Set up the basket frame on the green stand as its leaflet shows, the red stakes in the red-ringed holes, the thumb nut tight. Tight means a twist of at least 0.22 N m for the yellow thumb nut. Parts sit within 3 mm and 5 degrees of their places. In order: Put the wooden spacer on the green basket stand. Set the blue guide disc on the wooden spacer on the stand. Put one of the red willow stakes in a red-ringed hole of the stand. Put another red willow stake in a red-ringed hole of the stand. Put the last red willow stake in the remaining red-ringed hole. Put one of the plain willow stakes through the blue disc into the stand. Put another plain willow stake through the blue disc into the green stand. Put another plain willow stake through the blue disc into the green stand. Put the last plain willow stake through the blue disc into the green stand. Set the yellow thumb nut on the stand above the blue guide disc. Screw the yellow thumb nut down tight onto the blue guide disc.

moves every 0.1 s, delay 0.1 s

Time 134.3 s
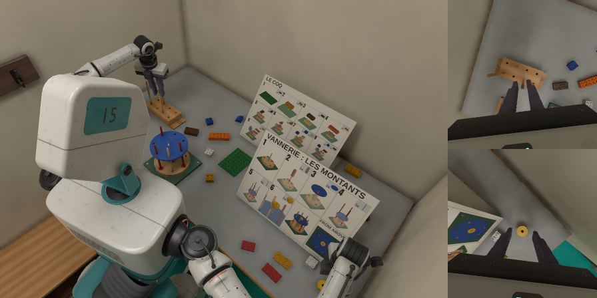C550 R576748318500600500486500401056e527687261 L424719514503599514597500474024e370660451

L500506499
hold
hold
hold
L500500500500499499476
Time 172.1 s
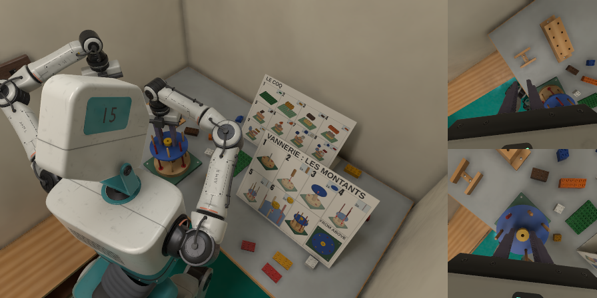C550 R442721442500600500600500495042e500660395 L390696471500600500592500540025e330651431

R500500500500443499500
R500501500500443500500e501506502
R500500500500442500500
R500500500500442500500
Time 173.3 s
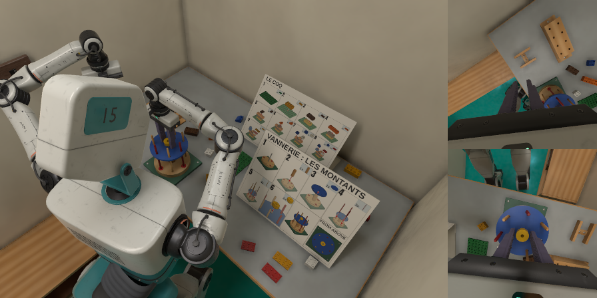C550 R442721442500600500416500555042e501669397 L390696471500600500592500540025e330651431

R500500500500442500500
R500500500500446500483
R500500500500467501500
R500500500500489501500
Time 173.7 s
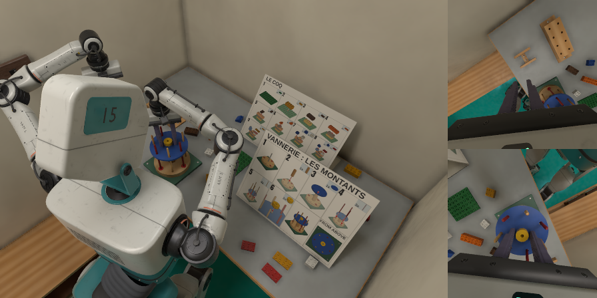C550 R442721442500600500402500482042e500671398 L390696471500600500592500540025e330651431

hold
hold
hold
hold
R500500500500500500504
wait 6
R500500500500524500500e500495499
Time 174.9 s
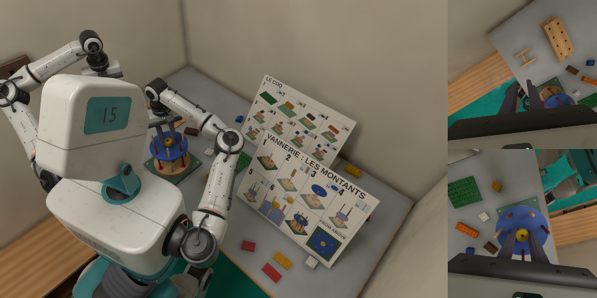C550 R442721442499600500407499463032e501671398 L390696471500600500592500540025e330651431

R500500500500548500500
R500500500500557500500
R500500500500558500500e500494499
R500500500500558500500
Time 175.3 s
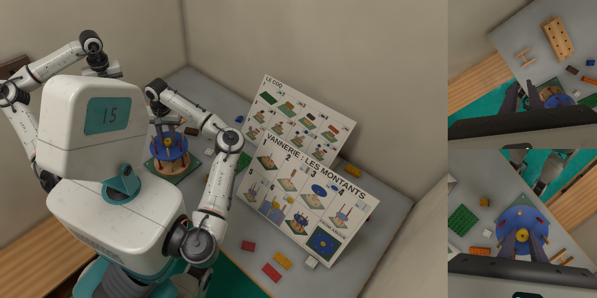C550 R442721442499600500402499519032e501670397 L390696471500600500592500540025e330651431

R500500500500557500500
R500500500500557500500e498494500
R500500500500558500500
R500500500500558500500e500493498
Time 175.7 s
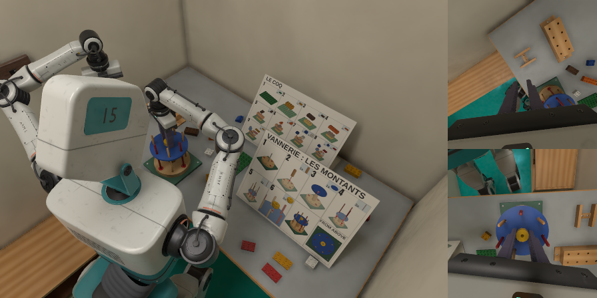C550 R442721442500600501452499587032e501667397 L390696471500600500592500540025e330651431

R500500500499558500500
R500500500500558500500
R500500500500557500500e499492498
R500500500499557500500
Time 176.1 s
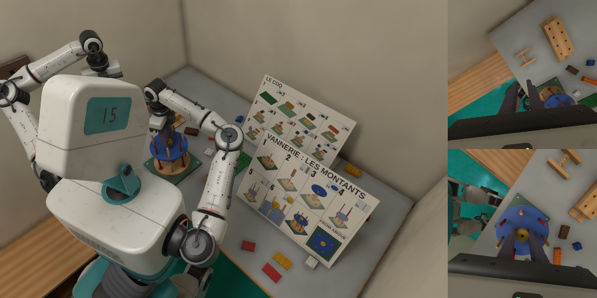C550 R442721442500600501536499593032e501665396 L390696471500600500592500540025e330651431

R500500500500558500500
R500500500500558500500e499492497
R500500500500558500500
R500500500500558500500e499491497
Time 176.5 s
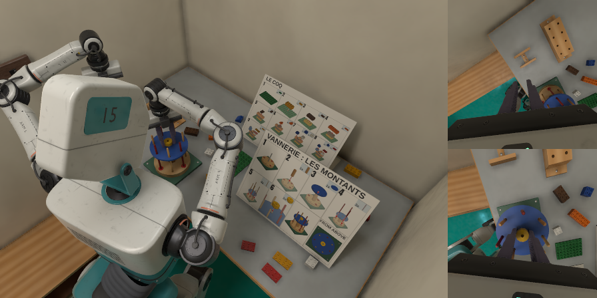C550 R442721442501600500595499532032e500662395 L390696471500600500592500540025e330651431

R500500500500558501500
R500500500500557500500e498491497
R500500500500557500500
R500500500500558500500e499490495
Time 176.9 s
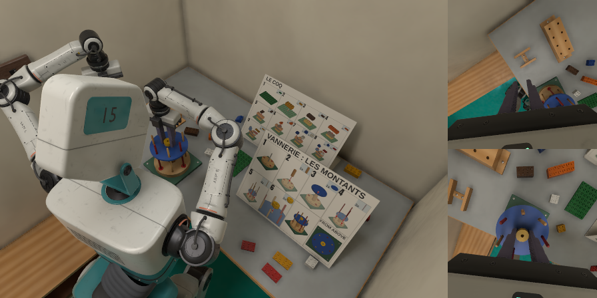C550 R442722442501600500586499448032e499658394 L390696471500600500592500540025e330651431

R500500500500558500500
R499500500500558500500
R499500500500554500510e497489495
R499500500500533500500
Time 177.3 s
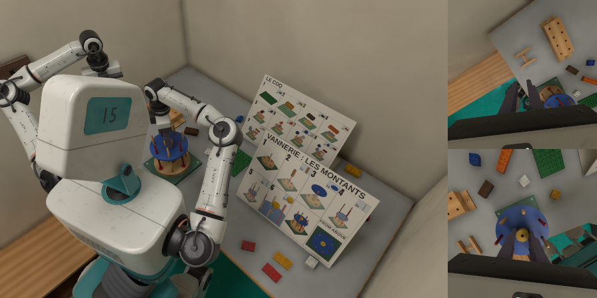C550 R442722442500600499526499403032e498654392 L390696471500600500592500540025e330651431

R500500500500511500500
hold
R500500500500496500500
R500500500500476500500
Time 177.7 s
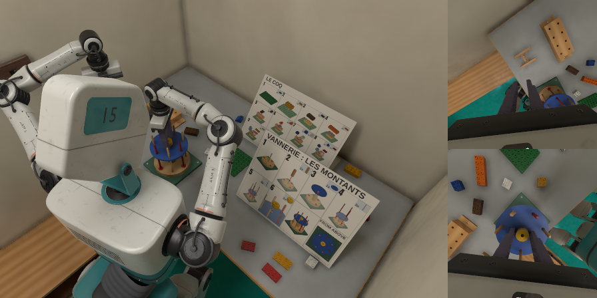C550 R442722442500600499485499401042e498652392 L390696471500600500592500540025e330651431

R500500500500454500500
R501500500500444500500e504509503
R500500500500442500500
R500500500500442500500
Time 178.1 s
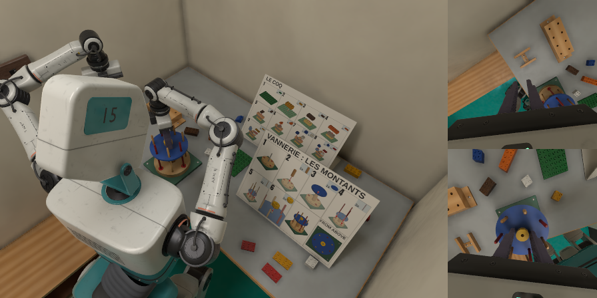C550 R442722442500600499541500409042e499655393 L390696471500600500592500540025e330651431

R500501500500443500500e502509503
R500500500500443500500
R500500500500442500500
R500500500500442500500e502507502
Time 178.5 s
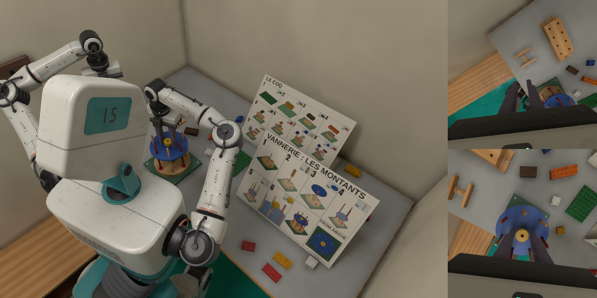C550 R443722442500600500593500463042e500660394 L390696471500600500592500540025e330651431

R500500500500443500500
R500500500500443500500
R500501500500442500500e500506502
R500500500501442500500
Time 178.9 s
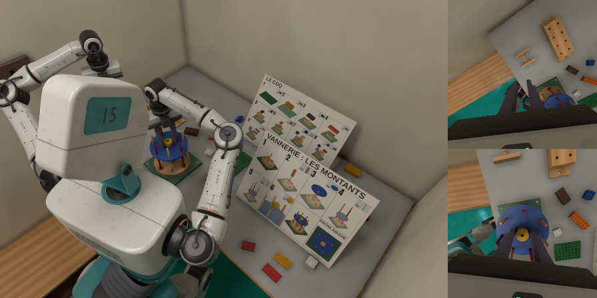C550 R442722442500600500583500556042e501663396 L390696471500600500592500540025e330651431

R500500500501442500500
R500500500500443499500e499506502
R499500500500443499500
R499500500500442500500e500504501
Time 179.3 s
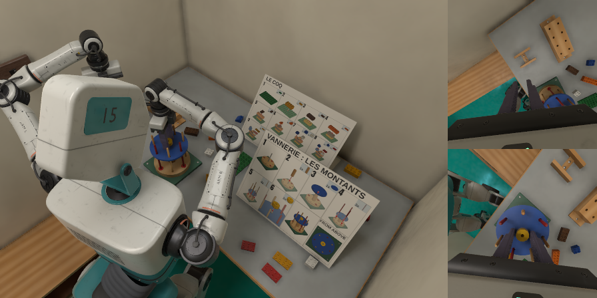C550 R443722442500600500510500600042e501666396 L390696471500600500592500540025e330651431

R500501500500442500500
R501500501500443500500
R500500500500443500500e500504501
R500500500500442500500
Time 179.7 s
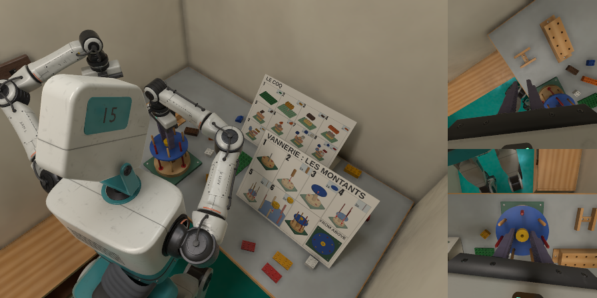C550 R442722442500600500430500571042e501669397 L390696471500600500592500540025e330651431

R500500500500442500500
R500500500500443500500e501504500
R500500500500447500483
R500500500500466500500
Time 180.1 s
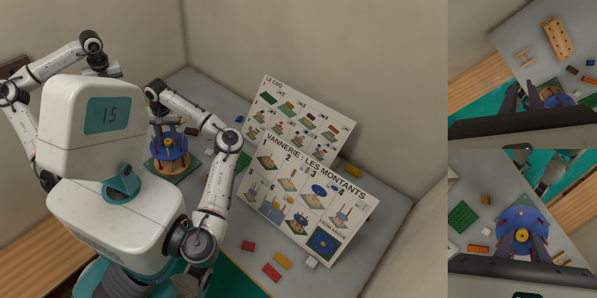C550 R442722442500600500400500492042e501670397 L390696471500600500592500540025e330651431

R500500500
hold
hold
hold
